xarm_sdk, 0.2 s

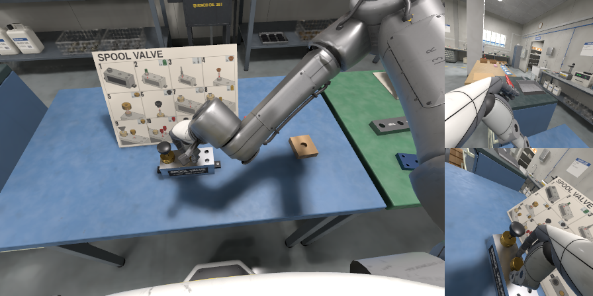R 473 62 77, 0 -2 -100, 75 66 -1, 19, tips 14 25 134, 17 72 136, 7 48 68, -11 45 61. L 412 514 330, 75 6 -66, -7 -98 -17, 104, tips 9 10 133, 25 -112 135, 6 -113 135, -11 -113 131. Base. Head -6 54. Camera 127 -5 577, 58 -6 -81, -10 -100 0
right.set_servo_cartesian([473.1, 61.6, 77.4, -179.4, 0.9, 131.4])
right.set_gripper_position(156)
right.move_thumb(14.4, 25.2, 134.3)
right.move_index(17.4, 72.5, 135.8)
right.move_middle(7.0, 48.3, 67.7)
right.move_ring(-10.7, 45.4, 60.7)
left.set_servo_cartesian([412.4, 514.0, 330.2, -165.1, -47.1, -15.1])
left.set_gripper_position(850)
left.move_thumb(8.8, 9.9, 133.1)
left.move_index(24.9, -112.5, 134.8)
left.move_middle(6.5, -112.5, 135.3)
left.move_ring(-11.4, -113.3, 131.3)
base.move(0.0, 0.0, 0.0)
head.move(-5.7, 54.0)

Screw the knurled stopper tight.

right.set_servo_cartesian([473.0, 61.8, 78.6, -179.8, -0.2, 146.9])
right.set_gripper_position(142)
right.move_thumb(14.5, 26.7, 134.3)
right.move_index(16.3, 73.6, 135.7)
right.move_middle(7.0, 47.3, 73.7)
right.move_ring(-10.7, 43.4, 66.7)
left.set_servo_cartesian([412.2, 514.3, 330.3, -165.0, -47.1, -15.2])
base.move(0.0, -0.1, 0.0)
head.move(-5.6, 53.9)
